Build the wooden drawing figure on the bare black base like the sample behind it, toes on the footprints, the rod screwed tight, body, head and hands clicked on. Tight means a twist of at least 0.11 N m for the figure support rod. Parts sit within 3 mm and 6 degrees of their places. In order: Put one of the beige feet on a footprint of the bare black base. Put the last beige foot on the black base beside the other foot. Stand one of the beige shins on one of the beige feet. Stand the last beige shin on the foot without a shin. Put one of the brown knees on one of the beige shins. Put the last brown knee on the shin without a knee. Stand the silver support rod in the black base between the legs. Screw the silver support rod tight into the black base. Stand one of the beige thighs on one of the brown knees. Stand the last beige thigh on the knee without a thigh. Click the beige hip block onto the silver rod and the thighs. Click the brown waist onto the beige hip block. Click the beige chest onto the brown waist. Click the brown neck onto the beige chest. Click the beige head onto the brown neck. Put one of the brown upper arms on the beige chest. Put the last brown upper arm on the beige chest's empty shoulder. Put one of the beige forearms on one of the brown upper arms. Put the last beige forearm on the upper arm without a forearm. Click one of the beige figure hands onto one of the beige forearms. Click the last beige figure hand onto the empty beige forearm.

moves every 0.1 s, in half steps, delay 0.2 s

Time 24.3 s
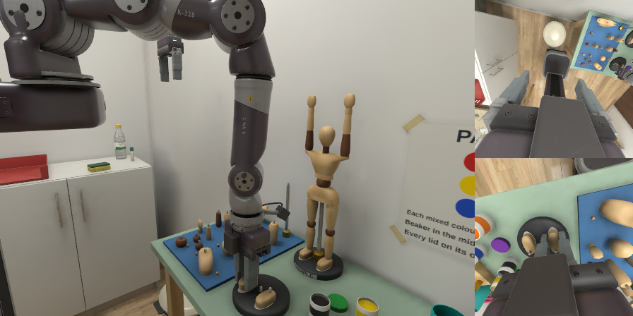C512 R502591371500600499441501581021e497464372 L441478480499600499561500420094e385389457

hold
hold
R498492499
R500470504502496501500
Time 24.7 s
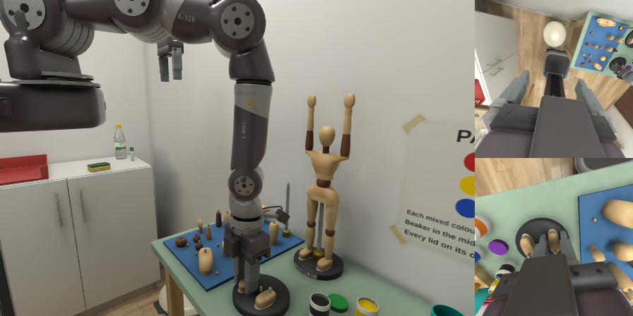C512 R502593372500600499441501581026e497466372 L441478480499600499561500420094e385389457

R505448515502486501509
R517444542503460499500
R528452568501436498500
R531462582500424500500
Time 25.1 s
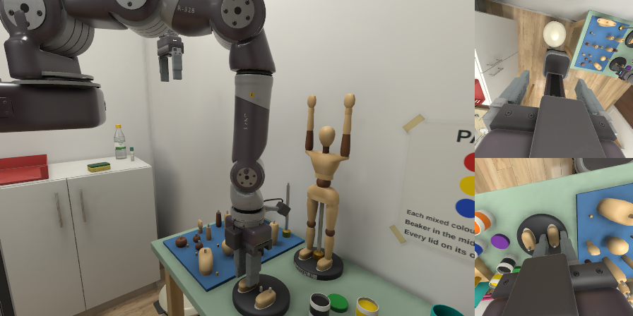C512 R504584375500600500431500572035e497458375 L441478480499600499561500420094e385389457

R532468585499422502500
R528472585500422500500
R523474587502422501500
R518476587502422501500
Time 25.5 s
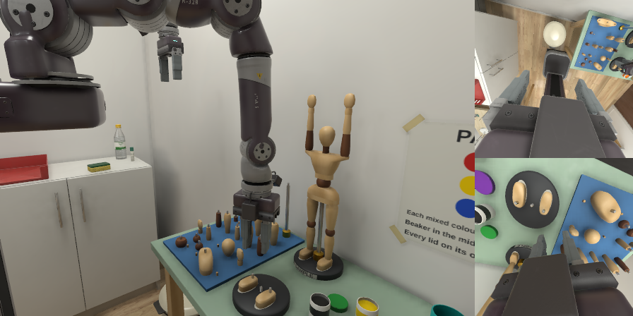C512 R510578391500600499405500530035e494452389 L441478480499600499561500420094e385389457

R514476588500422500500
R509478588501420498500
R502482590502422501500
R498486590502424501500
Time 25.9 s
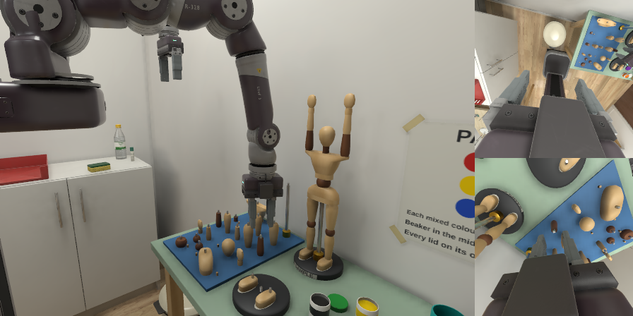C512 R514573410500600499404500472035e490451402 L441478480499600499561500420094e385389457

R498490584502428501500
R496506557502448501500
R497518529500472500500
R498516510
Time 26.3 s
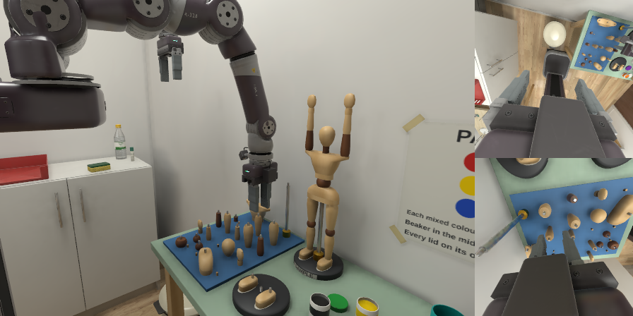C512 R514571428500600499432499427035e486453412 L441478480499600499561500420094e385389457

R498506504503498499500
hold
hold
hold
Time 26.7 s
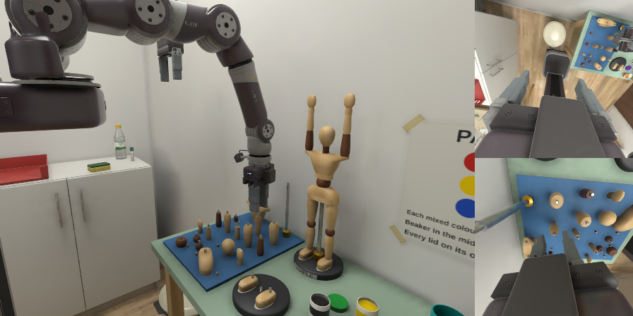C512 R513574430500600500438500421035e486455413 L441478480499600499561500420094e385388457

R499516497
R497532497
R497544497
R499546497
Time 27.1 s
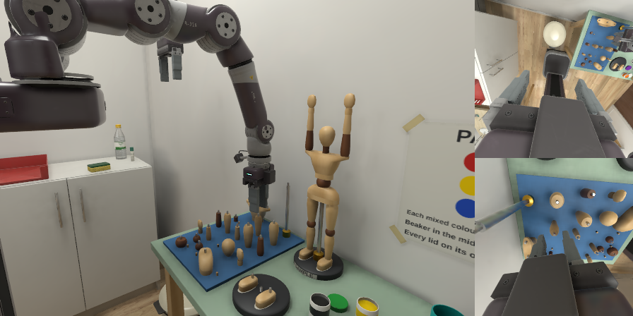C512 R513576430500600500438500422035e486459413 L441478480499600499561500420094e385389457

R498540499
R498528499501500498465
R498514499
hold
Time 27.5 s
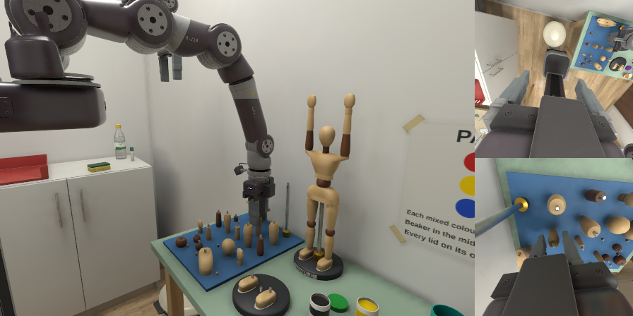C512 R513586430500600500438500422035e486467413 L441478480499600499561500420094e385389457

hold
R496496498
R498474499
R498446495
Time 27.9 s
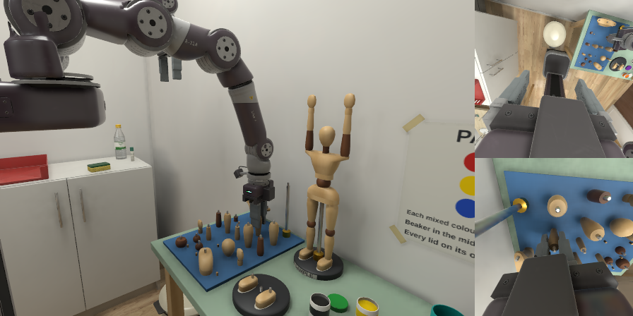C512 R513586430500600500438501422021e486467413 L441478480499600499561500420094e385389457

R497428464
R497424429499498502500
R497436408
R497458397497498501500
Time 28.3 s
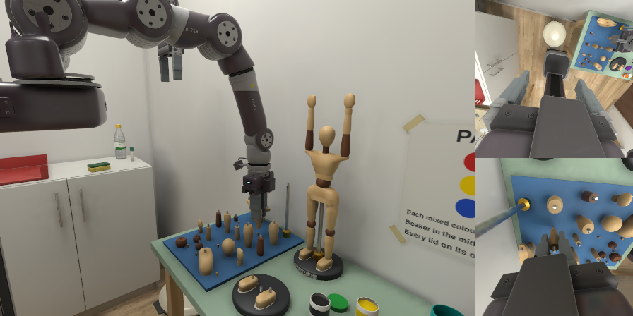C512 R513575425501600501438501421021e488453408 L441478480499600499561500420094e385388457

R498482393497498501500
R497498391497496501500
R496506388
R496508388499498502500
